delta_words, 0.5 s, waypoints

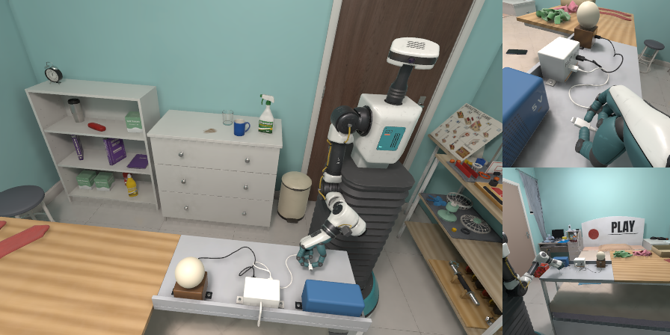R 252 803 610, -4 88 -47, -100 0 8, 3, tips 18 33 107, 18 57 109, 7 45 63, -10 43 56, -22 41 52. Base. Camera 842, 3 54 84, 100 -6 0

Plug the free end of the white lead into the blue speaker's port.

R left 6 down 4 near 50 tipaway 10 ccw 1 close 3t499502499i501494497r500500500l501499499 B500500500
